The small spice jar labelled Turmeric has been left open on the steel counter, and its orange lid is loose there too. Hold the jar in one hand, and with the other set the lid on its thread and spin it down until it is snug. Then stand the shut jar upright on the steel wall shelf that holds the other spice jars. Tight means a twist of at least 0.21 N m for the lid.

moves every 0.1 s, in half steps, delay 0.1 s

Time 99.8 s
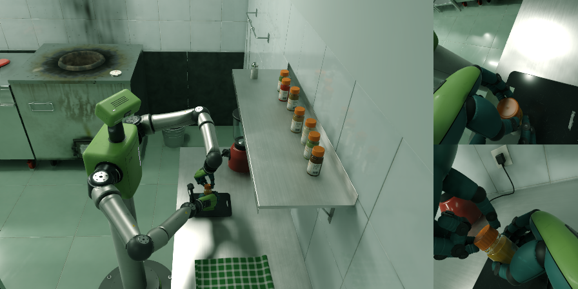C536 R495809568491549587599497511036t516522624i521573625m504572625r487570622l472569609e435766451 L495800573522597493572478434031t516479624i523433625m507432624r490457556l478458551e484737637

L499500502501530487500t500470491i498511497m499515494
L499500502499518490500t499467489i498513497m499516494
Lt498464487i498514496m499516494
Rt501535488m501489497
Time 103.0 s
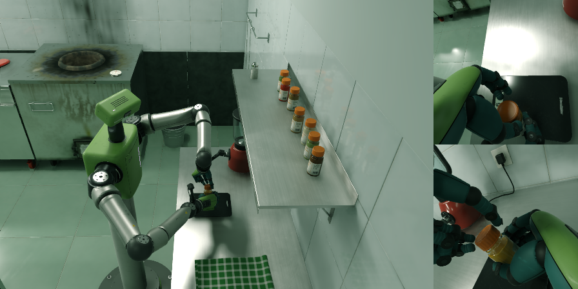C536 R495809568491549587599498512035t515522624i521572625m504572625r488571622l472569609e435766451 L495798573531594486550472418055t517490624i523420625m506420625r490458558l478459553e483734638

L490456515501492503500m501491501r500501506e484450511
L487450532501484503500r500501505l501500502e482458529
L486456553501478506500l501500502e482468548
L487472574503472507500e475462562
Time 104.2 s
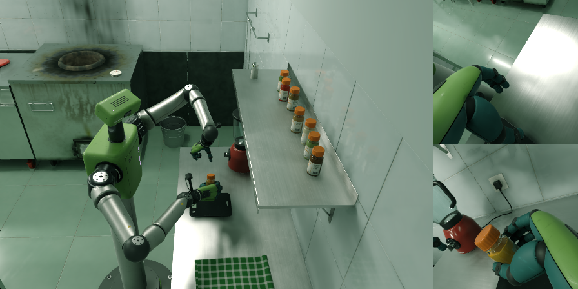C536 R498788567506541591600494496035t515522624i521572625m504572625r488571622l472569609e432764449 L488790614523597503586481452070t515496624i523411625m506411625r490460566l478461559e469724672

R514394500512520496500 L496506540501486503500
R513396499512520496500 L498504522502492501500
R513396499512518496500e514464508
R512394500510518495500e515454510 L500498500
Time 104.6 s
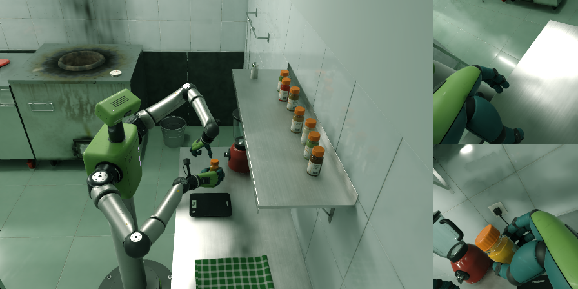C536 R502762566523532592597492478035t515522624i521572625m504572625r488571622l472569609e434757449 L487791621522597506589483459070t515496624i523411625m506411625r490460566l478461559e466726679

R509394501509516496500e516452512
R507394500509516496500e515452514
R508394498509514496500e514448516
R507396500507514497500e513446517
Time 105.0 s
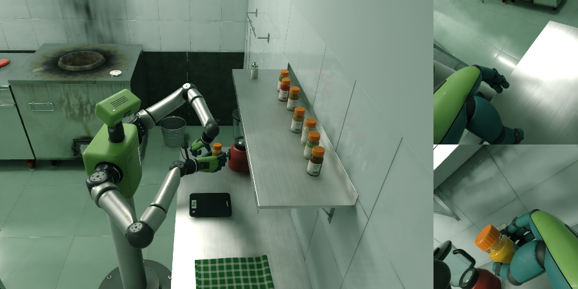C536 R504742566534526591594491468035t515522624i521572625m504572625r488571622l472569609e437749451 L487791621522597506589483459070t515496624i523411625m506411625r490460566l478461559e466726679

R507396500507514497500e512446519
R507394500507512497500e508444521
R504394500507512497500e505444522
R503396499507512497500t502534488r500494498e506444525
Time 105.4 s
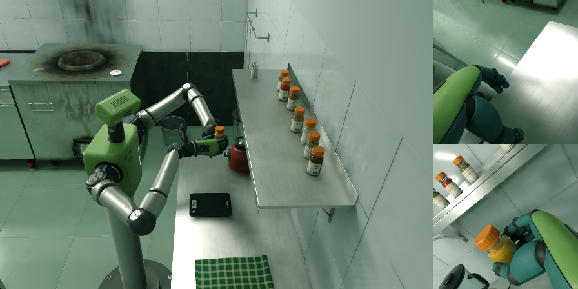C536 R506718566543521588590491458035t514522624i521572625m504572625r488571622l472569609e439737456 L487791621522597506589483459070t515496624i523411625m506411625r490460566l478461559e466726679

R504396500507510497500e505446526
R507392500507512497500e504446531
R512396500507512497500e505446534
R521398501507512497500e507448538
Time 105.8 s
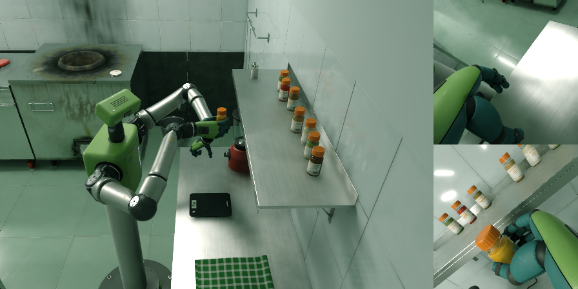C536 R508695566551516585586492450035t515522624i521572625m504572625r487571621l472569609e440725462 L487791621522597506589483459070t515496624i523411625m506411625r490460566l478461559e466726679

R531400500507514497500e510450544
R547414501507514497500e514458549
R564430502507514497500e521468553
R582462501504512498500e528484550
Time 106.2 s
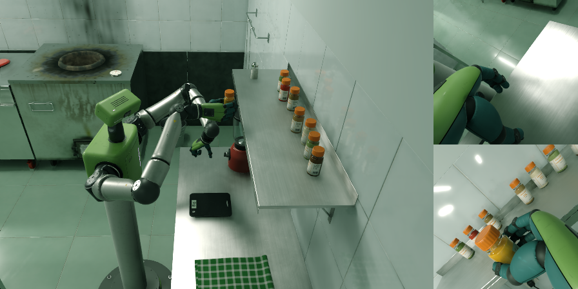C536 R517675566559511580581493441035t515522624i521572625m504572625r487571621l472568609e442714471 L487791621522597506589483459070t515496624i523411625m506411625r490460566l478461559e466726679

R589492504501510498500e531498545
R588508503500508500500e531506541
R574512502500508500500e527508536
R566512501e523508531
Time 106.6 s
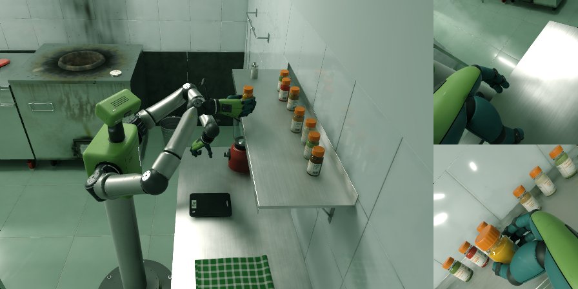C536 R535672567564510576577493436035t515522624i521572625m504572625r487571621l472568609e448712481 L487791621522597506589483459070t515496624i523411625m506411625r490460566l478461559e466726679

R558512501501506498500e520508529
R547508501e516506524
R534506502
R519502500500502500500
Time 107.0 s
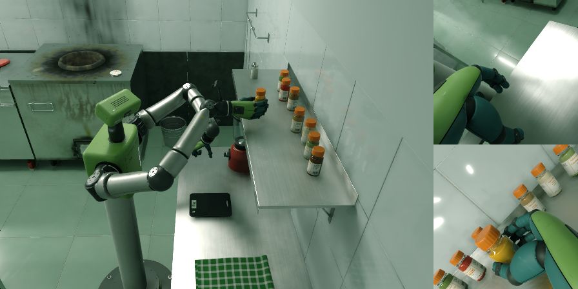C536 R547674567567509574574493434035t515522624i521572625m504572625r487571621l472568609e453714487 L487791621522597506589483459070t515496624i523411625m506411625r490460566l478461559e466726679

hold
hold
hold
R500510507
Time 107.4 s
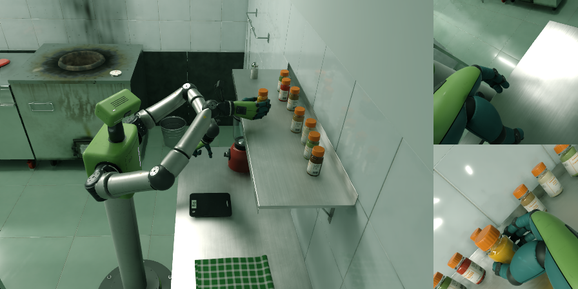C536 R549675567567510573574493433035t515522624i521572625m504572625r487571621l472568609e454714489 L487791621522597506589483459070t515496624i523411625m506411625r490460566l478461559e466726679

R499518513
R500520514
R499516509
R500514504502500501500
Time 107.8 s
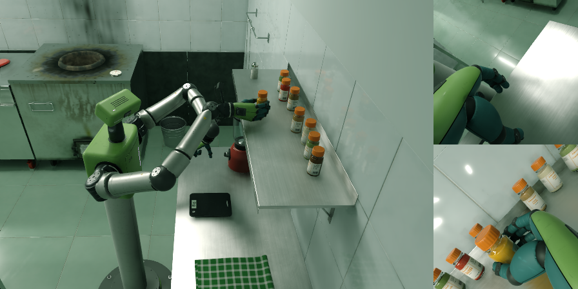C536 R549678570567509573574493433035t515522624i521572625m504572625r487571621l472568609e455716489 L487791621522597506589483459070t515496624i523411625m506411625r490460566l478461559e466726679

R500510500
hold
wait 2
Rt500518496i500492499m500494499r500497500
R503502499500498500500t499500500i500499500m500499500r500499500
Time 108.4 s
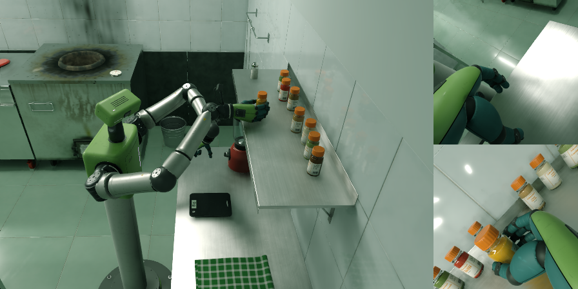C536 R548679570567509573574493433035t515522624i521572625m504572625r487571621l472568609e455717489 L487791621522597506589483459070t515496624i523411625m506411625r490460566l478461559e466726679

Rt500499500i500501500m500501500r500501500l500501500
R500502500500502500500t500499500i500502500m500502500r500502500l500502500
Rt500499500i500502500m500503500r500503500l500503500
R500500500t500498500i500503500m500503500r500503500l500504500
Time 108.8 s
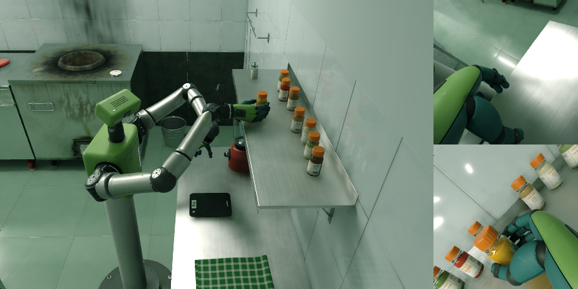C536 R549679570567509573574493433039t516519625i521574625m504573626r487572621l472569609e455717489 L487791621522597506589483459070t515496624i523411625m506411625r490460566l478461559e466726679

R499498497t499492500i500508500m500508500r500508500l500513500
R496498495t499488500i500513500m500512500r500513500l500517500
R485498483t500486500i500515500m500515500r500515500l500517499
R473496471i500509500m500509500e482496465
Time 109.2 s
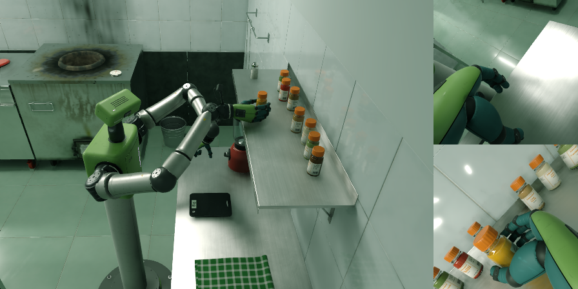C536 R548679569568509573574493433054t515513625i521582626m504581626r487580621l472582610e455717488 L487791621522597506589483459070t515496624i523411625m506411625r490460566l478461559e466726679

R461494457l500504499e473496453
R454494450e468500445
R451492446
R452490449
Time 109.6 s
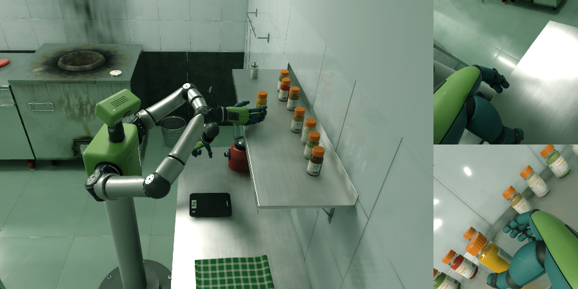C536 R540678561568509573574493433072t515503625i521591626m504590626r487590621l472592608e449716479 L487791621522597506589483459070t515496624i523411625m506411625r490460566l478461559e466726679

R454488453
R461488457
R467490463
R473492471e474498474
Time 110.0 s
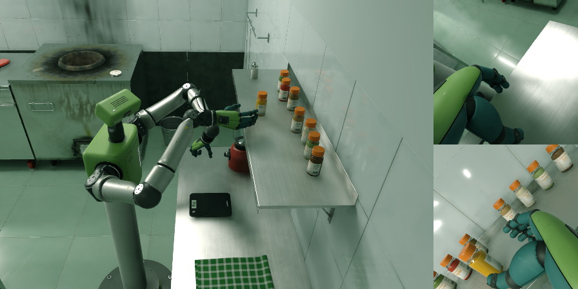C536 R530676550568509573574493433073t515503625i521591626m504590626r487590621l472592608e443718469 L487791621522597506589483459070t515496624i523411625m506411625r490460566l478461559e466726679

R485496483
hold
hold
hold
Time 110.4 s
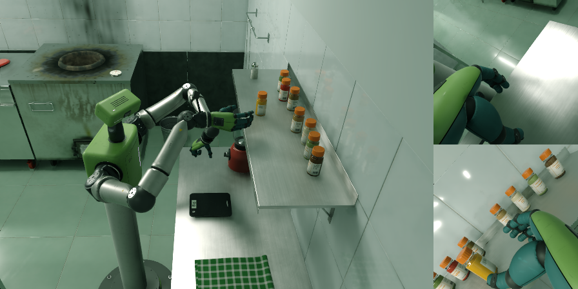C536 R527675546568509573574493433073t515503625i521591626m504590626r487590621l472592608e439718465 L487791621522597506589483459070t515496624i523411625m506411625r490460566l478461559e466726679

hold
hold
hold
hold
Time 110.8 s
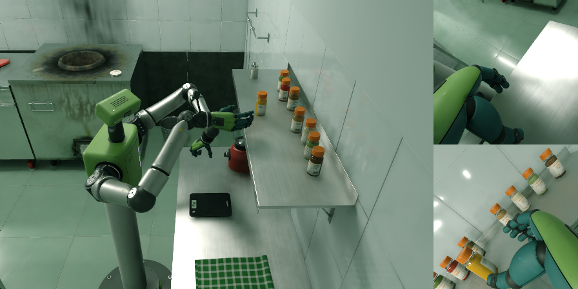C536 R527675546568509573574493433073t515503625i521591626m504590626r487590621l472592608e439718465 L487791621522597506589483459070t515496624i523411625m506411625r490460566l478461559e466726679

hold
hold
hold
hold
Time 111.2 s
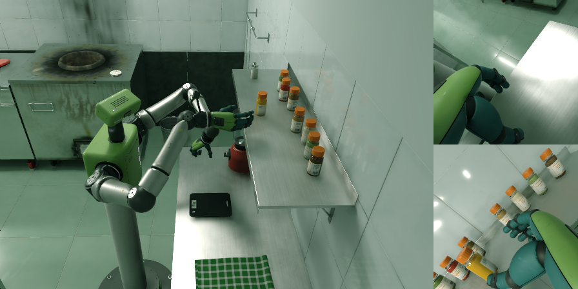C536 R527675546568509573574493433073t515503625i521591626m504590626r487590621l472592608e439718465 L487791621522597506589483459070t515496624i523411625m506411625r490460566l478461559e466726679

done
